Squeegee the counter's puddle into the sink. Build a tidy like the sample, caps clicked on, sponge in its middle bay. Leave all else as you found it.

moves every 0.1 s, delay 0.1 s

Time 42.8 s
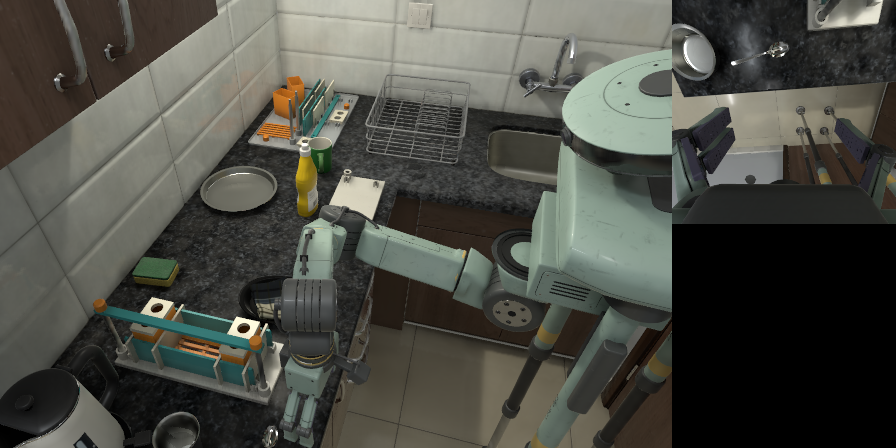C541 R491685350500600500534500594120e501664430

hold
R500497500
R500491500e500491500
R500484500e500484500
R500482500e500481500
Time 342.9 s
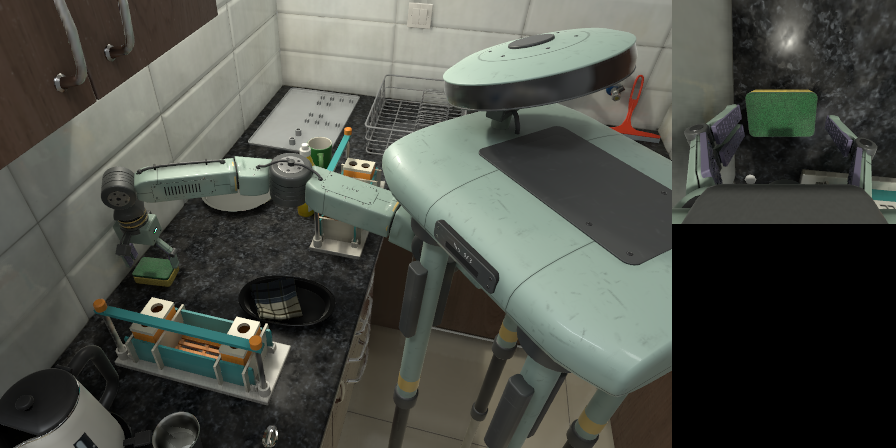C541 R386715460502599510599500485102e474660470

R499515500
R500509500
hold
hold
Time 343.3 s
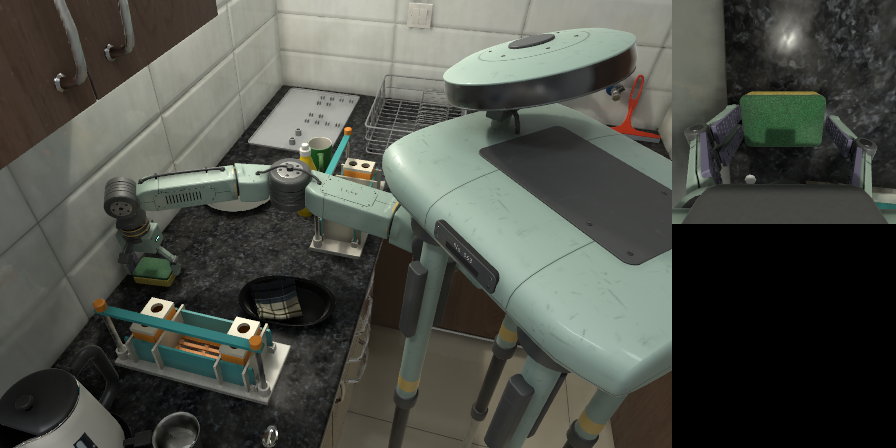C541 R386721460502599510599500485102e474663470

hold
hold
R500500501500500500478
R499500501
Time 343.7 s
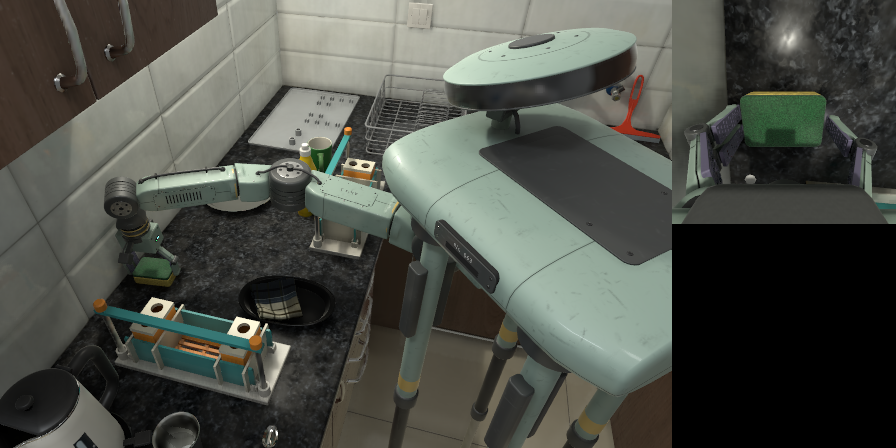C541 R386721460502599510599500485102e474663470

hold
hold
hold
hold
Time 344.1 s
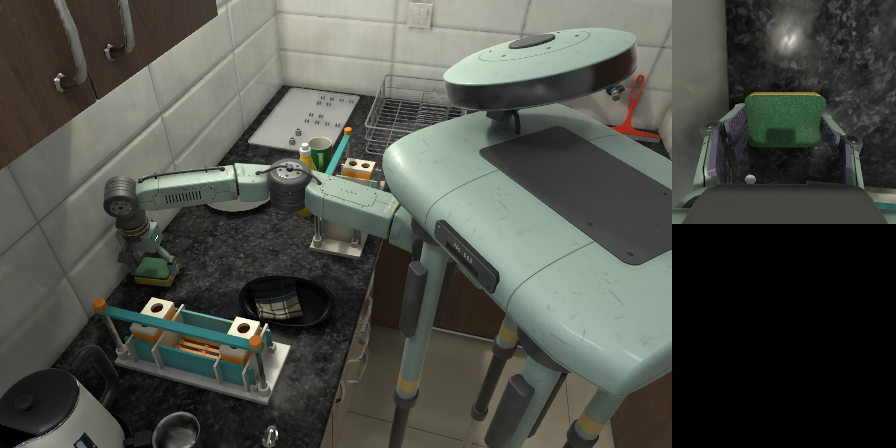C541 R385720460501599510599500485083e474663469

R500501500
R501498500
R502487500500499500500
R504474500500498500500e503484503
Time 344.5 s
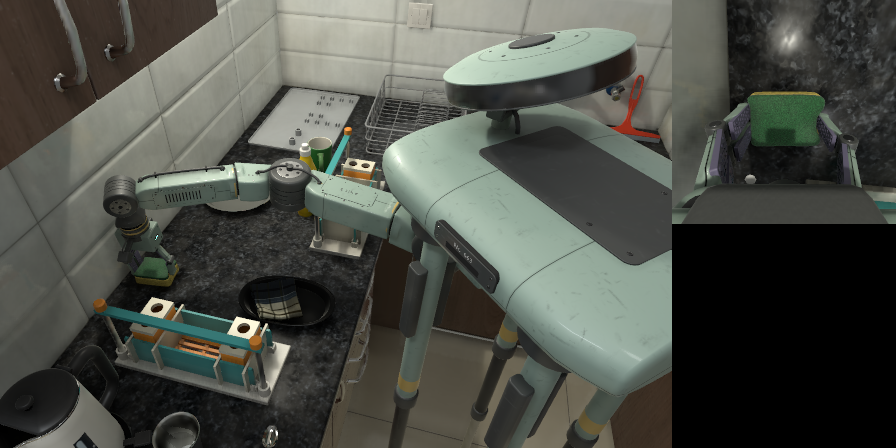C541 R386719460501599510599500485080e474663470

R510460502500496500500e508476510
R518452504500494500500e514472519
R530451507500490499500e524473531
R539455510500487499500e530476538
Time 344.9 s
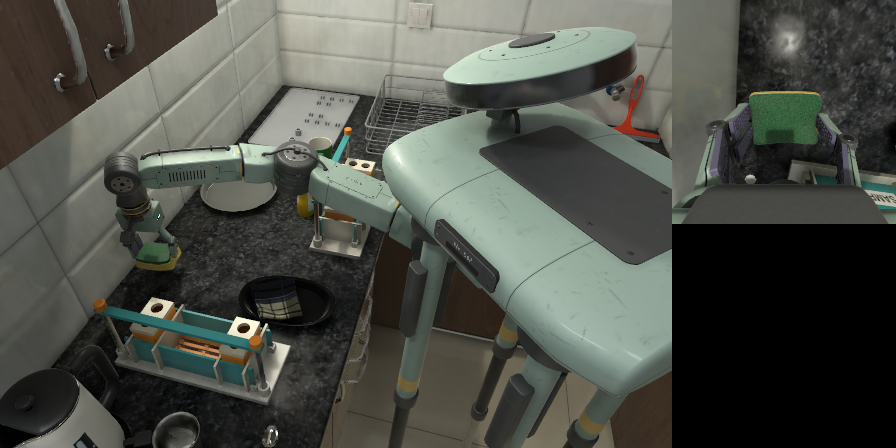C541 R393700462500599511600501494080e480652478

R547462513499485499500e538480544
R552466514499484499500e543480544
R554471514500484499500e544483540
R554472514500484499500e544486535
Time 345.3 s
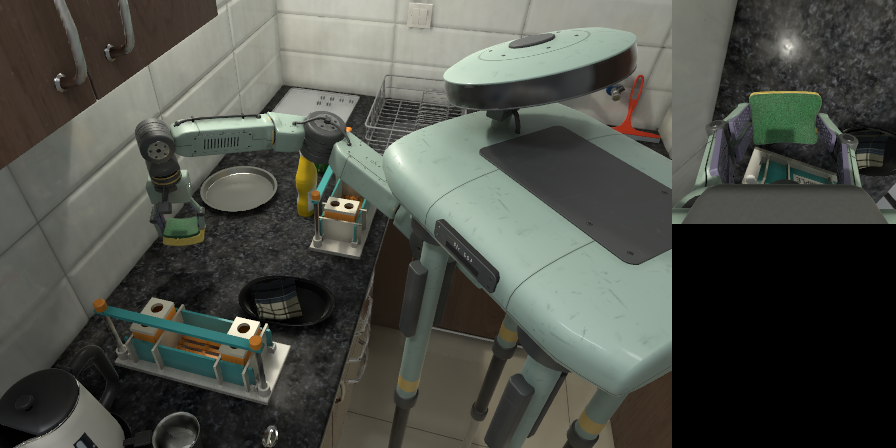C541 R411687466498599511599501513080e492645491

R554472515499483499500e545488531
R555470515499483499500
R554472515500483499500
R555473516500483498500
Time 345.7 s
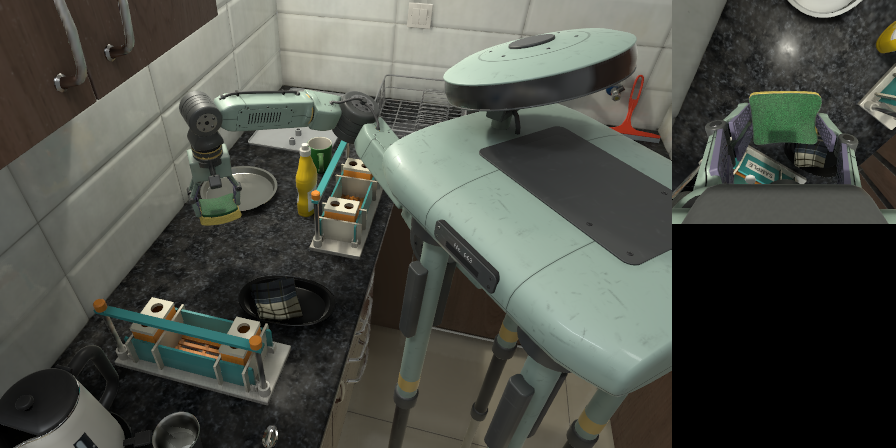C541 R433676472495599510593501536080e511640505

R555476519500483498500e548496520
R556478522499482499500e558489517
R556481525499482499500e561491514
R555484527500482499500e562493510
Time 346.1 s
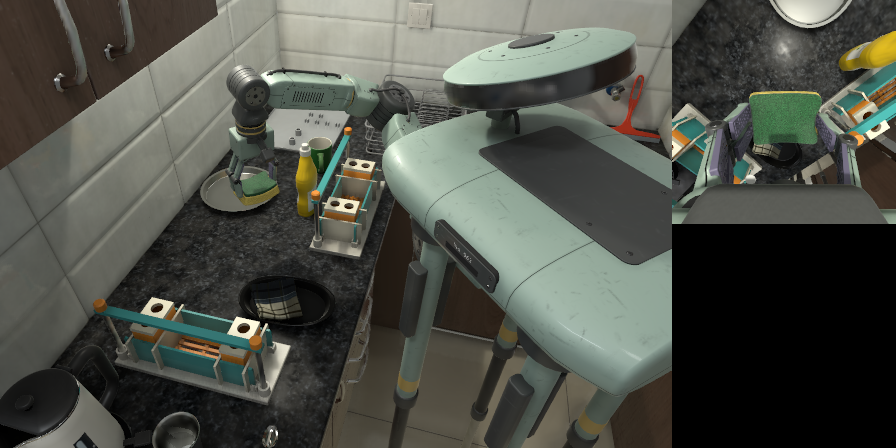C541 R455666480493599509582501558080e532637513

R554489530500482499500e563498507
R555492532500482499500e568496501
R554496533499482499500e566500497
R553497535500482499500e565504494
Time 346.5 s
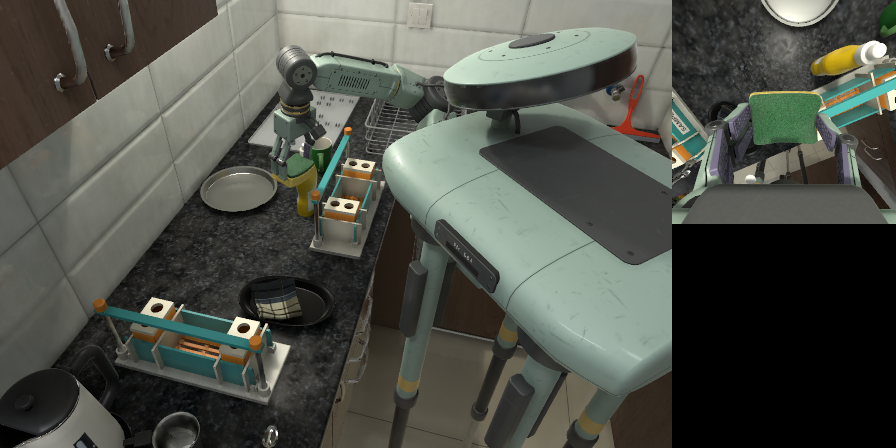C541 R477662492491599507564500577080e558636516

R551499536500482499500e561504489
R551501536500482499500e561501483
R550506536500483499500e557506482
R548514536500484500500e553509480
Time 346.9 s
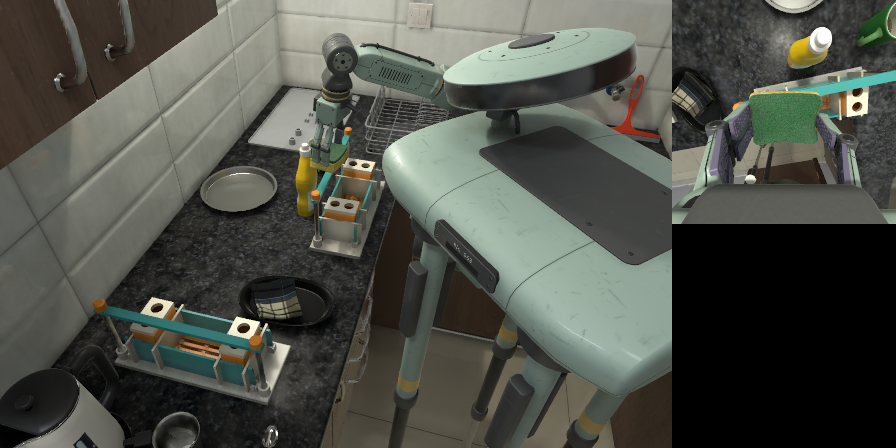C541 R498662507490599505543500590080e584637512

R538530531500487500500e544513482
R528544525500491499500e536512484
R514550515500495499500e521517493
R506548509e512520499
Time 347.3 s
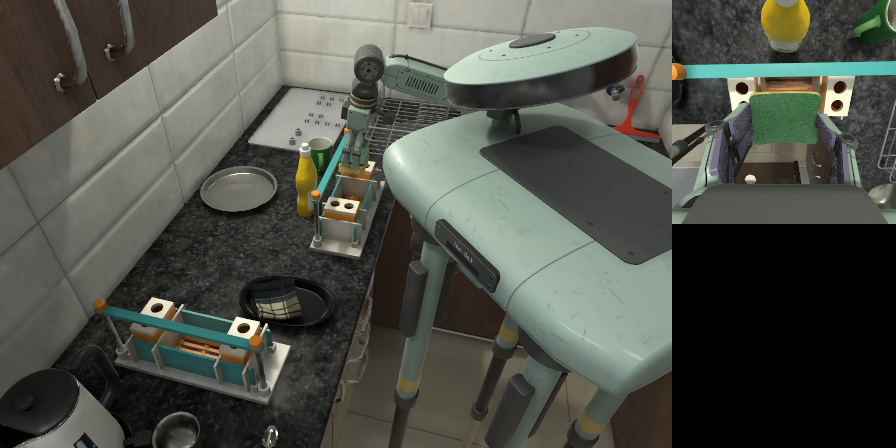C541 R513678519490599503527500596080e605644504

R501538505e506519502
R500526504e503513502
R500514502e502507501
hold
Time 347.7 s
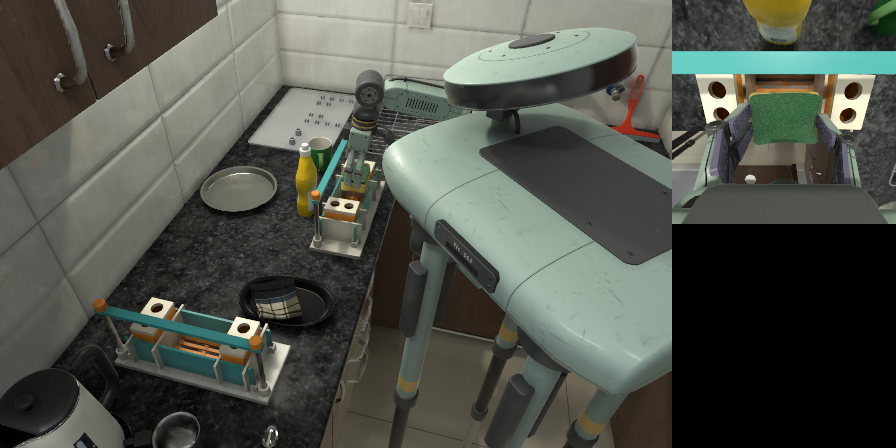C541 R513690520490599503527500596080e606649504

hold
hold
R497510500
R494521500
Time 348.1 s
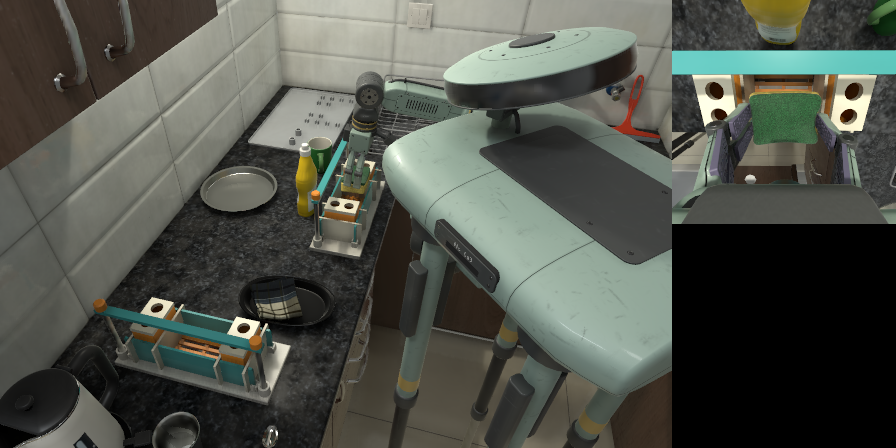C541 R513690521490599503527500596080e607650504

R495529500
R497531500e502513502
R500533500e505514500
R500532500e505514500
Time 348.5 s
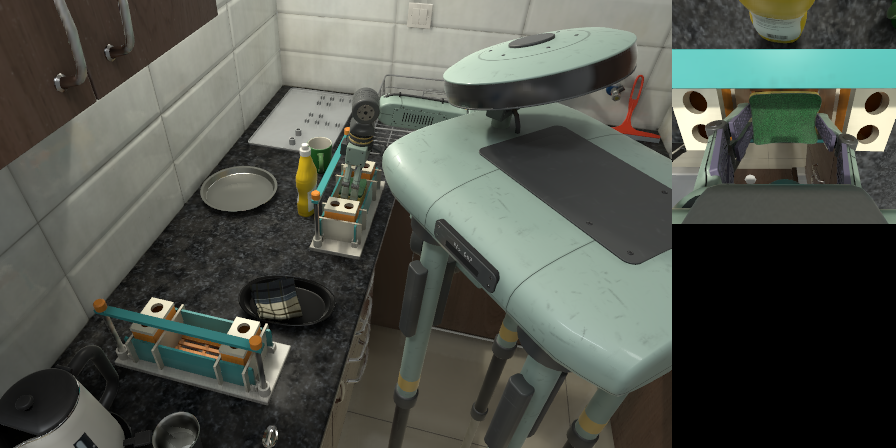C541 R512702521490599503527500596080e606654506

R500528500
R500522500
R500514499
hold
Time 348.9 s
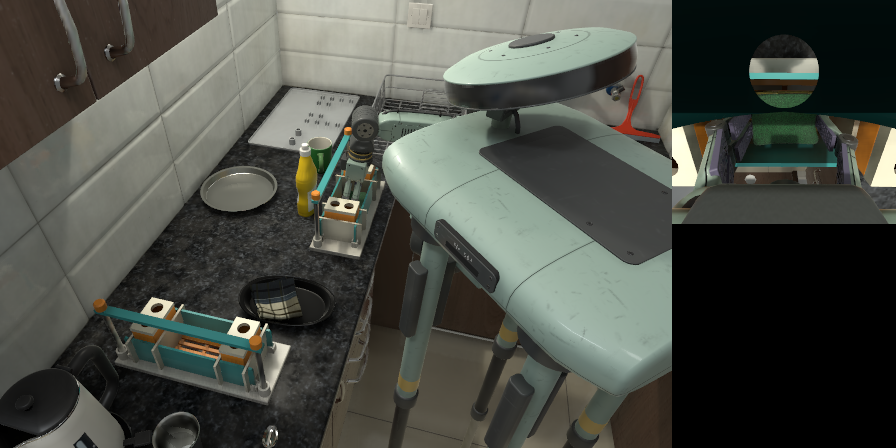C541 R512713520490599503527500596080e607661506

hold
hold
R500500501500500500518
R500500502
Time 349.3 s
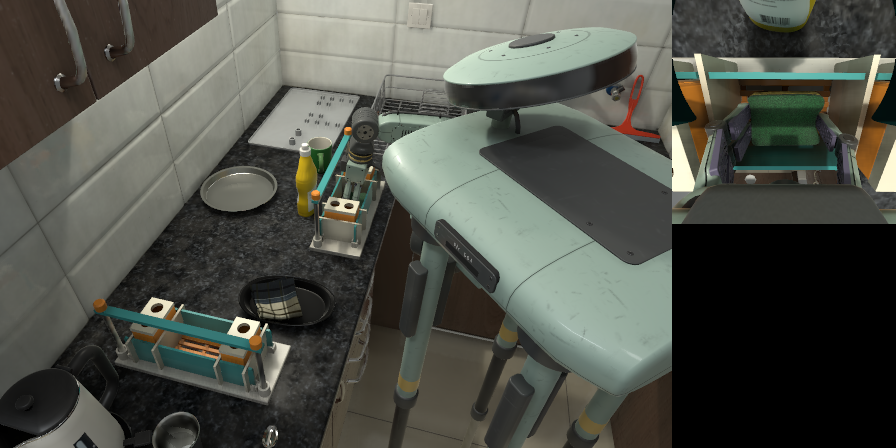C541 R512714520490599503527500596081e607661506

hold
hold
hold
R500498500
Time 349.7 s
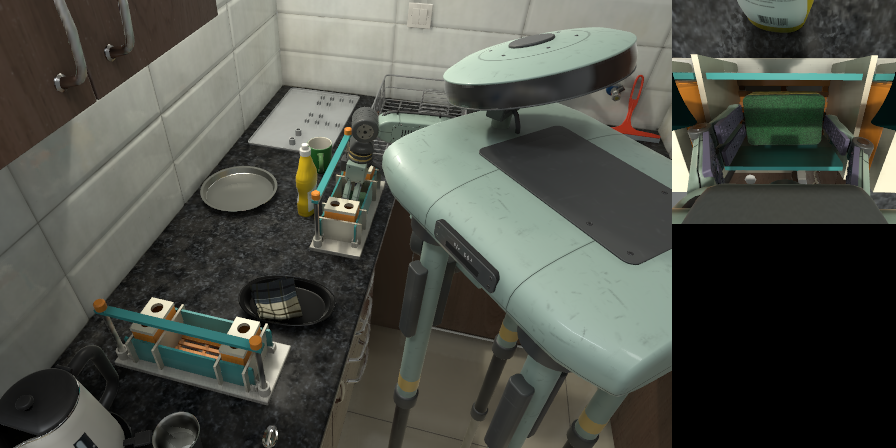C541 R512714521490599503527500596098e607661506

R500488500
R500474500
R500460500e498479498
R501450500e497474497
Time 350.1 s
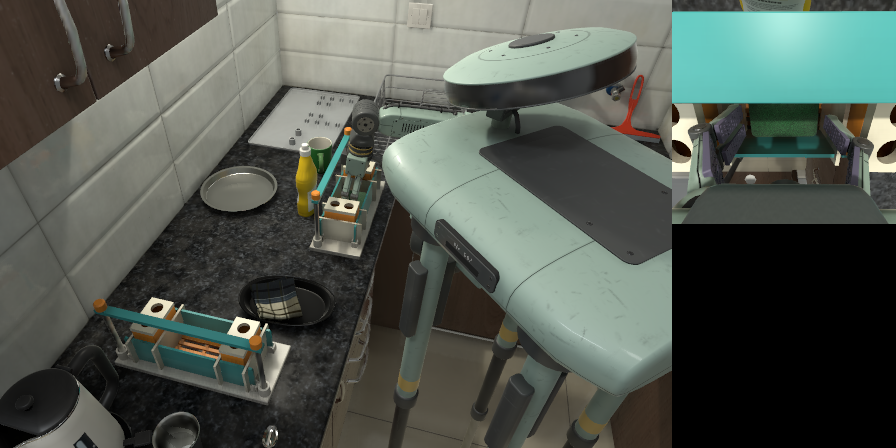C541 R512704521490599503527500596099e606656506

R503443499e496472496
R506441498e498473494
R512441497e503474490
R518446495e507477487
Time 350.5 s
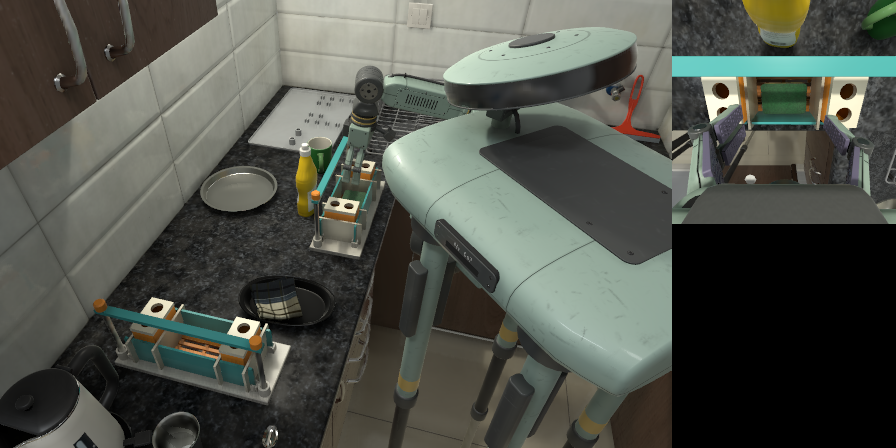C541 R513683520490599503527500596098e606648504

R520456494e509483487
R519468495e509489488
R512482498
R505493499
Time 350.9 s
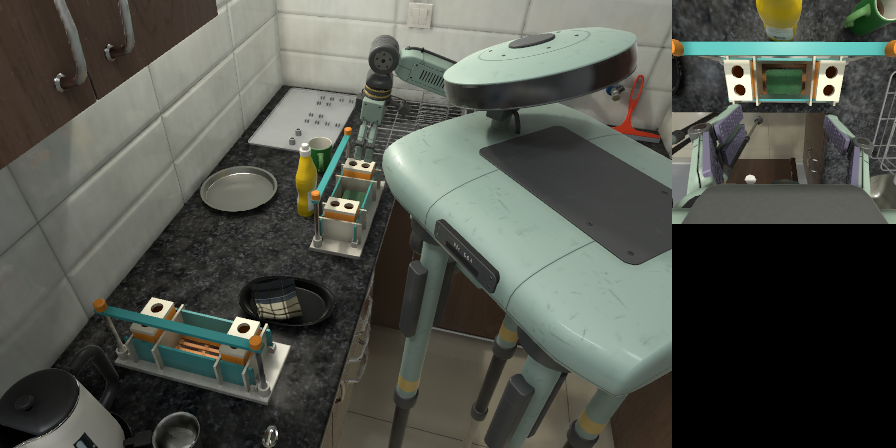C541 R521667518490599503527500596098e609640499

hold
hold
hold
hold
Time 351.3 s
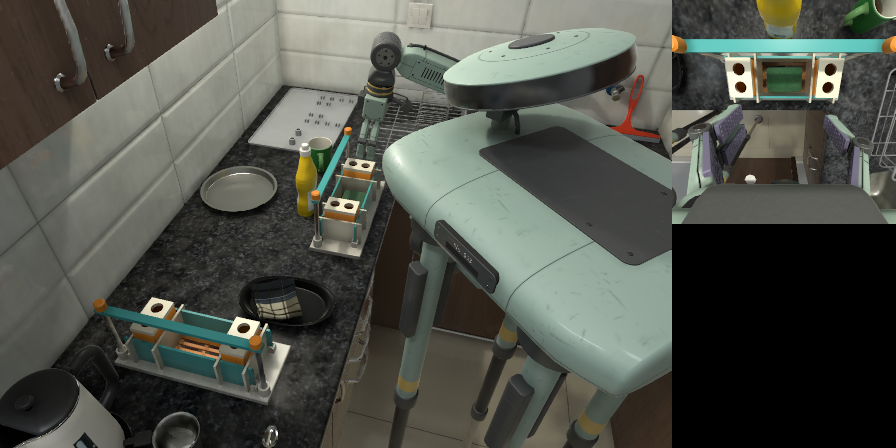C541 R522666518490599503527500596098e609640499

hold
hold
hold
hold
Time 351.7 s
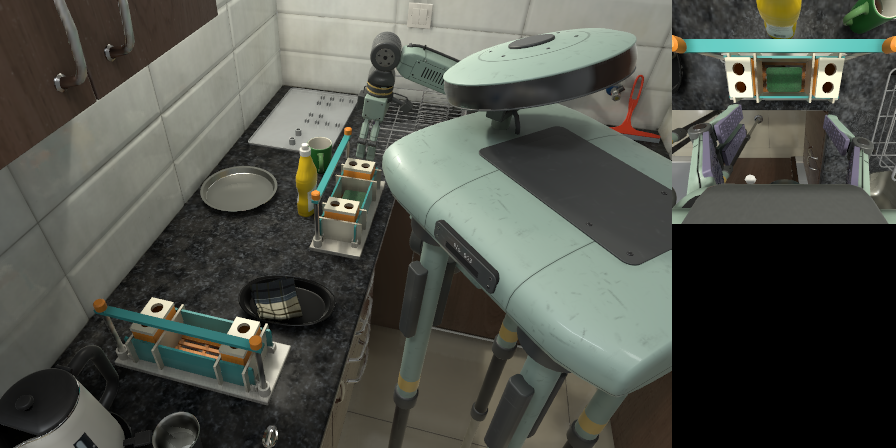C541 R522666518490599503527500596098e609640499

hold
hold
hold
hold
